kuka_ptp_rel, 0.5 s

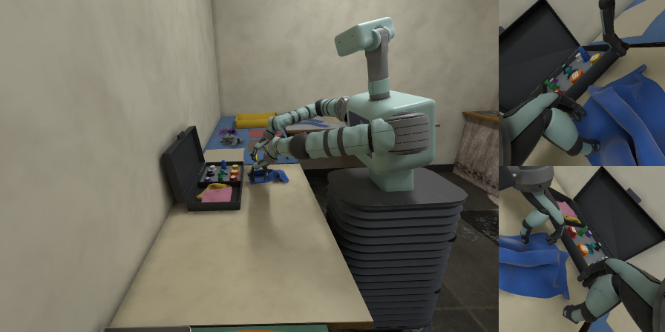R joints 11 83 -12 113 84 -51 25, 467 -386 60, 0 0 -100, 94 34 0, 45, tips 12 11 104, 18 68 105, 4 68 105. L joints 94 -11 -88 54 67 -79 119, 479 -245 14, -1 -11 -99, -100 9 0, 44, tips 12 -11 105, 18 -68 106, 3 -68 105. Torso joints 186. Base. Camera 497 903 548, 2 -93 -38, -100 -1 -4

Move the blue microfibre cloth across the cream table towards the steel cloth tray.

R: PTP_REL {A1 0.08, A2 -0.05, A3 -0.05, A4 -0.13, A5 0.10, A6 -0.02, A7 -0.14}
R: GRIP(44.8)
L: PTP_REL {A1 -0.26, A2 -0.46, A3 -0.15, A4 -0.97, A5 -0.27, A6 0.58, A7 -0.49}
L: GRIP(34.9)
L: SET_thumb({thumb_x 0.9, thumb_y -5.1, thumb_z 0.0})
L: SET_index({index_x 0.0, index_y 5.2, index_z 0.0})
L: SET_middle({middle_x 0.7, middle_y 4.8, middle_z 0.9})
